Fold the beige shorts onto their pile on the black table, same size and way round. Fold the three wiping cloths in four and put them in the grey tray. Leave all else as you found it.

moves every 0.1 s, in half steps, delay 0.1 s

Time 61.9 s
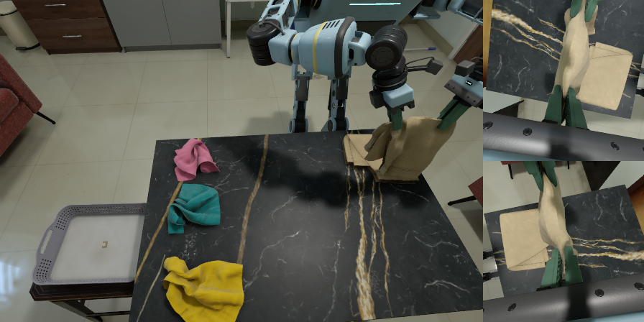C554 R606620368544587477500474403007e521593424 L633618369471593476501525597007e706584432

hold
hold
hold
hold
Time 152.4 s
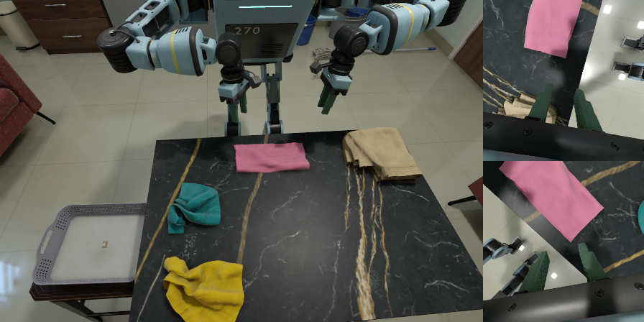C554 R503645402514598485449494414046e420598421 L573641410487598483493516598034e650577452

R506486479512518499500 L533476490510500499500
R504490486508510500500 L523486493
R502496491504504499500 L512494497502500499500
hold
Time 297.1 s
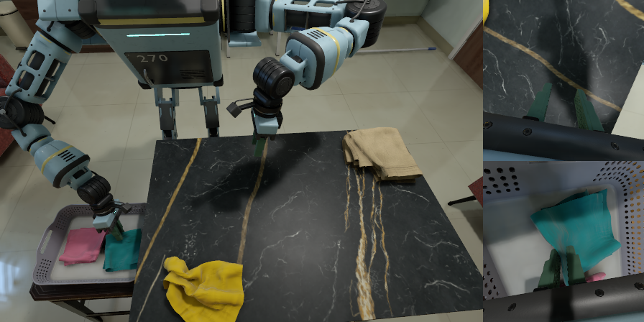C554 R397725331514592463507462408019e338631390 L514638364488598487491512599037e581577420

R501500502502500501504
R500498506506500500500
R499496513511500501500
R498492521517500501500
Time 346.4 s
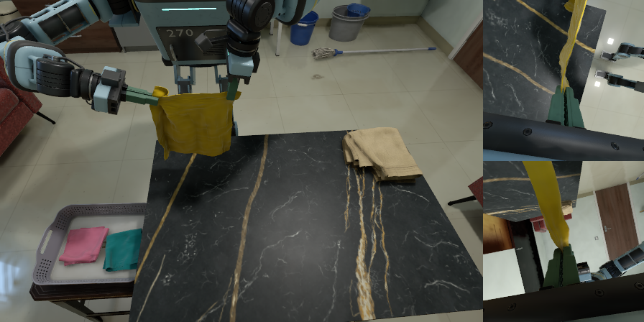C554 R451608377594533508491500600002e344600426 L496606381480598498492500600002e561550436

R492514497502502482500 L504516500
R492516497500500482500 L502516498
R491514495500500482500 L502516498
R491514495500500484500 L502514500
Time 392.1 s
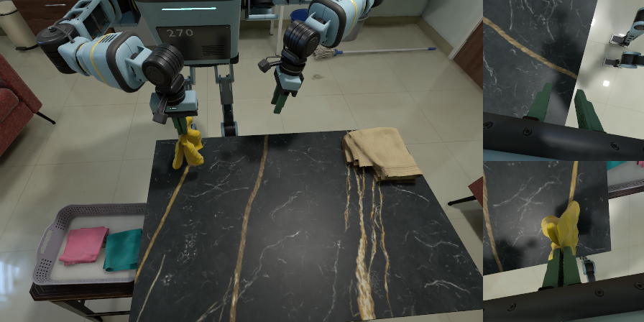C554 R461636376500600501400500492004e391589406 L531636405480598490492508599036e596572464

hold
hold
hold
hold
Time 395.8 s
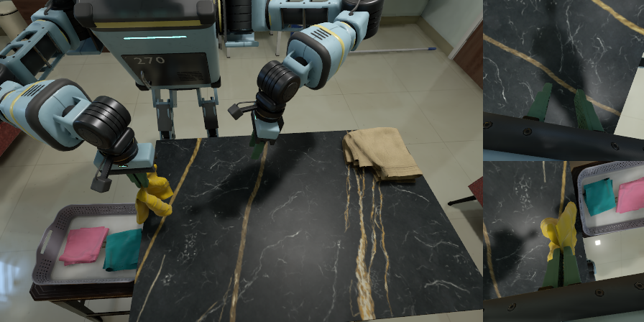C554 R443635332500600500400500492004e373589362 L512636361480598490492508599036e578572420

hold
hold
hold
hold
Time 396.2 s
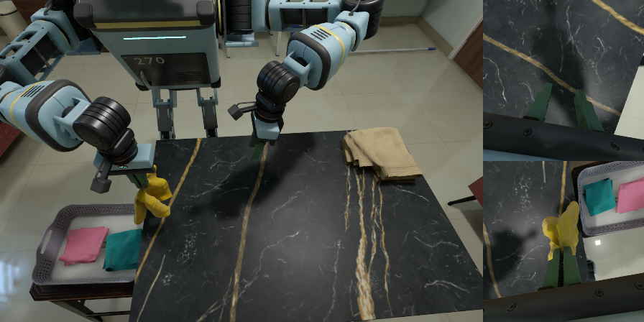C554 R443635332500600500400500492004e372589362 L512636361480598490492508599036e578572420

hold
hold
hold
hold
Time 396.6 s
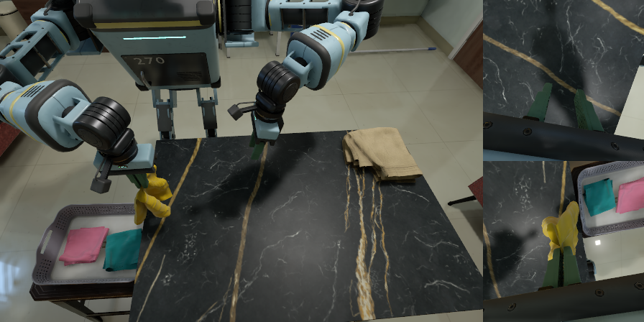C554 R443635332500600500400500492004e372589362 L512636361480598490492508599036e578572419

hold
hold
hold
hold
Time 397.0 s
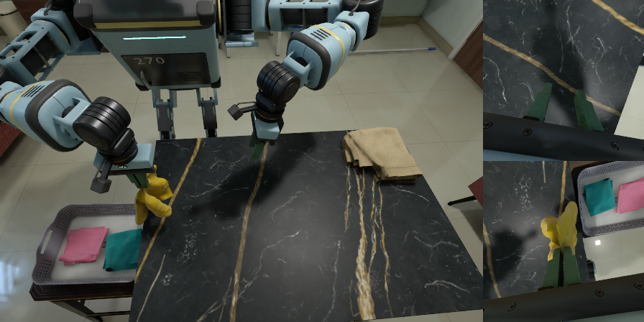C554 R443635332500600500400500492004e372589362 L512636361480598490492508599036e578572419

hold
hold
hold
hold
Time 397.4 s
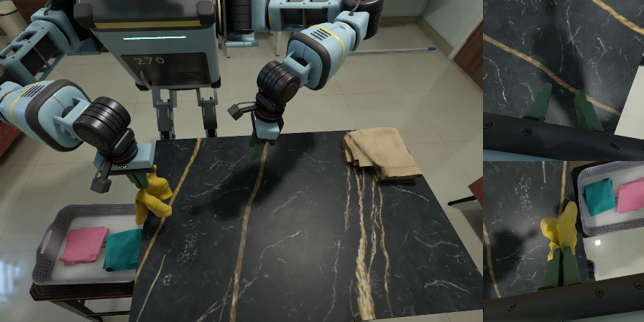C554 R443635332500600500400500492004e372589362 L512636361480598490492508599036e578572419

hold
hold
hold
hold
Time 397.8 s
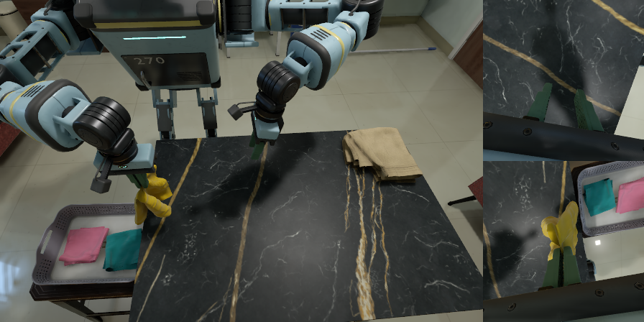C554 R443635332500600500400500492004e372589362 L512636361480598490492508599036e578572419

hold
R496500499500496500500
R490500499500492500500
R482500498500484500500
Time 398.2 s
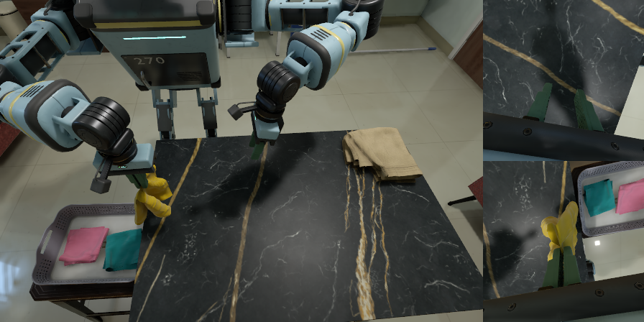C554 R442635332500600500401500489004e371589362 L512636361480598490492508599036e578572419

R473500497500476500500
R465500496500470500500
R461500497500466500500
R461500495500466500500
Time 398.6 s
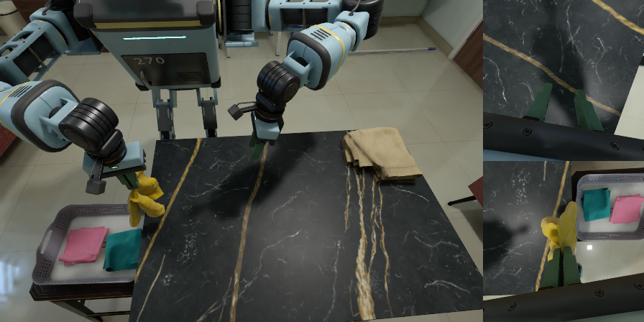C554 R435635331500600500405500469004e365589363 L512636361480598490492508599036e578572419

R461500495498466500500
R459500495498466500500
R459500495500464500500
R459502495500464500500
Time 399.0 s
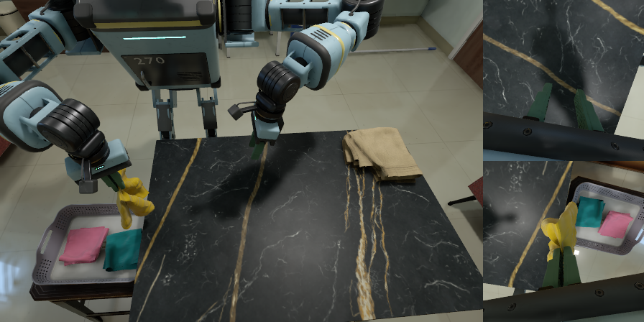C554 R426636330500600500416500445004e358589365 L512636361480598490492508599036e578572419

R459502495500466500500
R459502495500466500500
R459500495500466500500
R459500497498464500500
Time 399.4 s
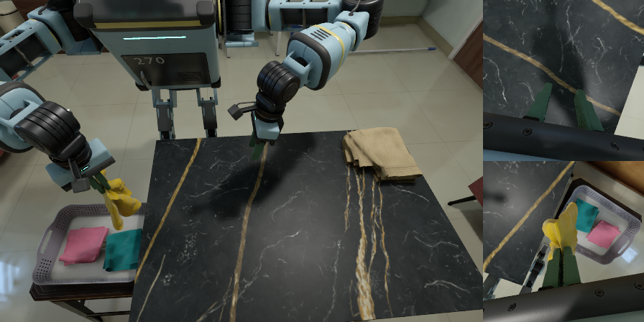C554 R418636329500600500433500426004e351590367 L512636361480598490492508599036e578572419

R457502497498464500500
R457502495500466500500
R459502495500466500500
R459502495500464500500
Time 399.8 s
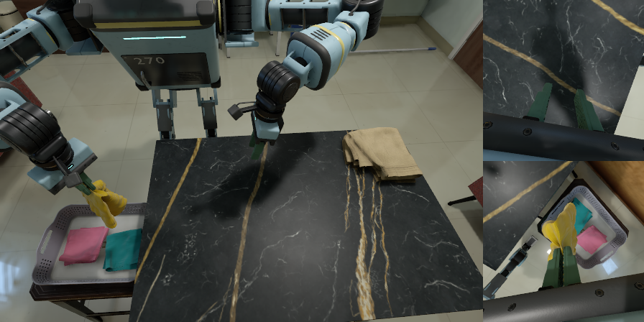C554 R409636328500600500454500411004e344590369 L512636361480598490492508599036e578572419

R457502495500464500500
R457502495500466500500
R457504495500466500500
R457506495498464500500
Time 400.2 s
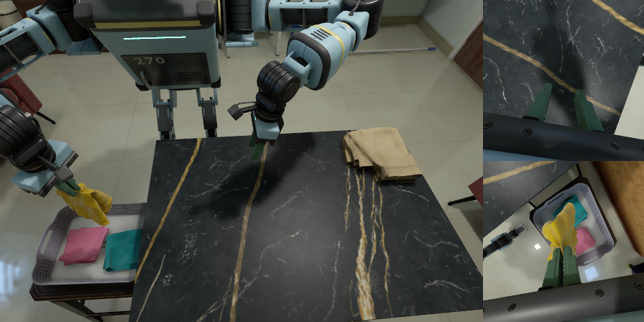C554 R399637327500600500479500402004e338591373 L512636361480598490492508599036e578572419

R457506495498464500500e470496518
R455506496500466500500
R455506494500466500500
R455510496500464500500
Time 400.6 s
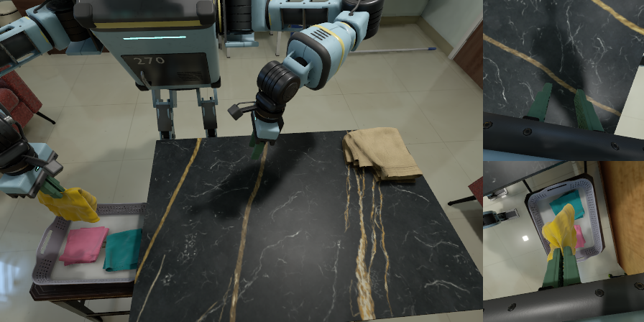C554 R390638326500600500505500400004e332591376 L512636361480598490492508599036e578572419

R457510495500464500500
R455510496498466500500
R455512494498466500500
R455512496500464500500
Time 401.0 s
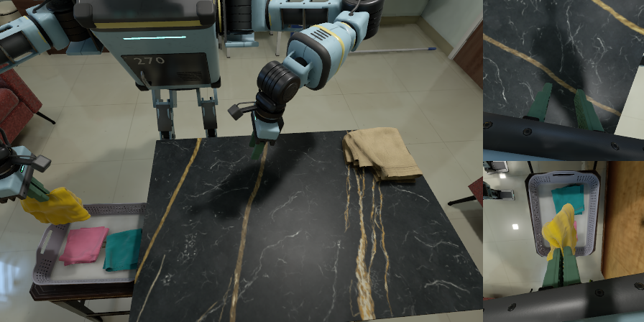C554 R380641325500600500531500405004e327592380 L512636361480598490492508599036e578572419

R455514496500464500500
R457514495500466500500
R455514496500466500500
R455514496498464500500
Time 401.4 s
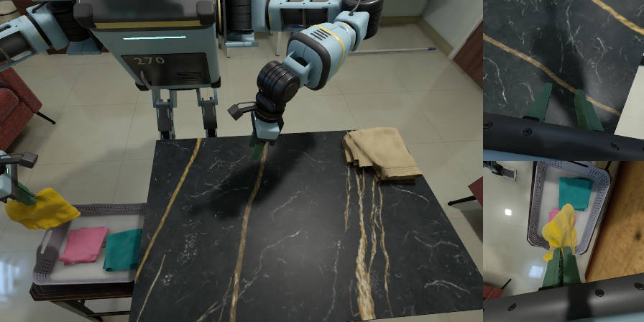C554 R371644324500600500554500416003e322593384 L512636361480598490492508599036e578572419

R459514495498466500500
R475510497500480500500
hold
hold
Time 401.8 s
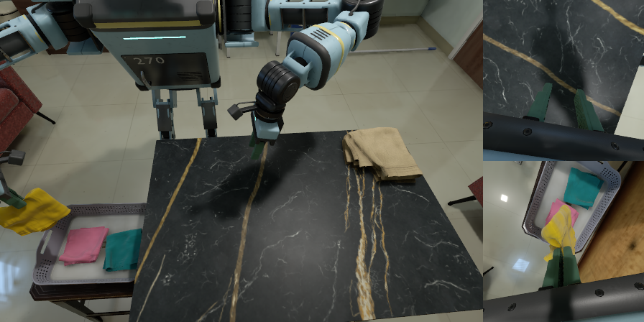C554 R365646324500600500567500426003e320594386 L512636361480598490492508599036e578572419

hold
hold
hold
R498500498500496500500
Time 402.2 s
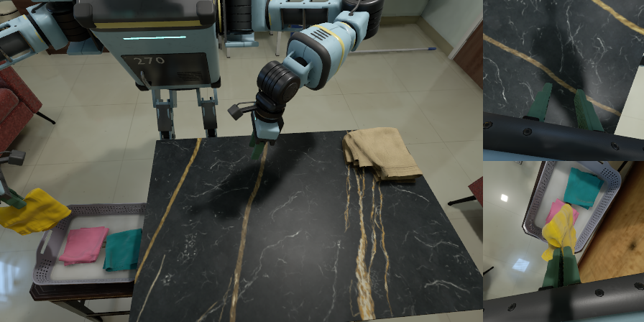C554 R365646324500600500567500425003e320593386 L512636361480598490492508599036e578572419

R482506498500484500500
R465514496500472500500
R457518495498468500500
R457518495498468500500
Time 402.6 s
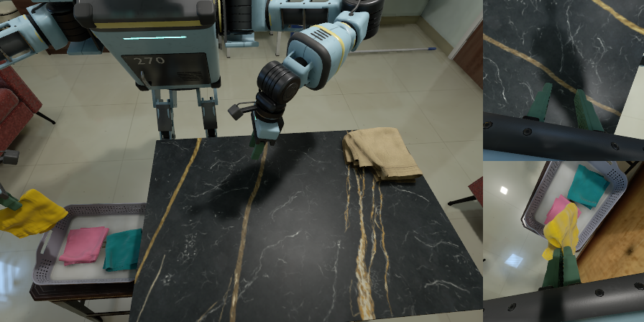C554 R359648323500600500578500438003e318594388 L512636361480598490492508599036e578572419

R457520497500470500500e488498514
R455524496500472500500
R453526494498474500500
R451530496498474502500
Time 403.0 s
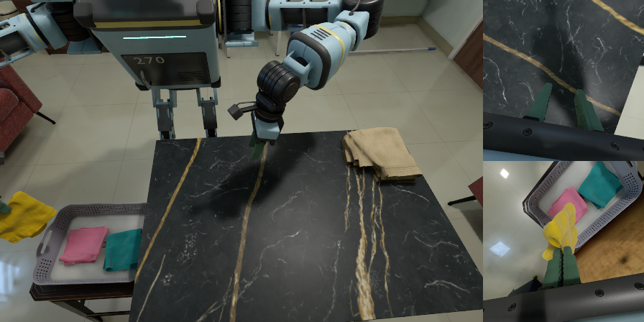C554 R349653322500600500590500456003e315595391 L512636361480598490492508599036e578571419

R451530496500474502500
R453532494500472500500
R455534494500474500500
R457536495498474500500
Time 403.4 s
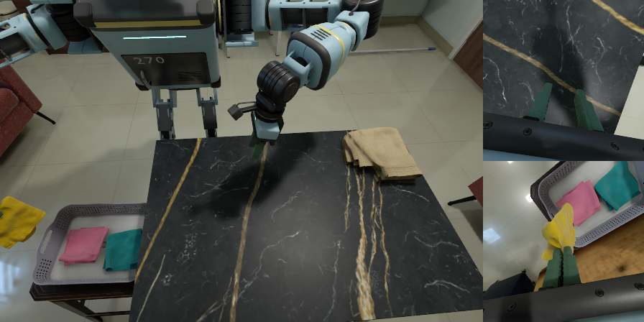C554 R339660321500600500597500475003e314597393 L512636361480598490492508599036e578571419

R459538497498474500500
R463538497500474500500
R469538496500474500500
R475538497498474500500
